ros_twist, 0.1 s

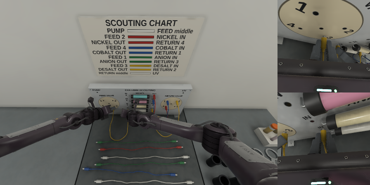R 586 75 78, 66 25 -71, -1 -94 -34, 12. L 585 174 113, 66 -42 -62, 0 -83 56, 12. Base. Head 0 48. Camera 131 2 779, 67 0 -74, 0 -100 0

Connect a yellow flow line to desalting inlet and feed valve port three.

right_twist: {linear: {x: 0.027, y: -0.007, z: 0.002}, angular: {x: 0.00, y: 0.00, z: 0.00}}
right_gripper: {position: 0.000}
left_twist: {linear: {x: 0.031, y: 0.001, z: 0.002}, angular: {x: 0.00, y: 0.00, z: 0.00}}
left_gripper: {position: 0.000}
cmd_vel: {linear: {x: -0.004, y: 0.000}, angular: {z: 0.00}}
head: {pan: 0.00, tilt: 0.00}
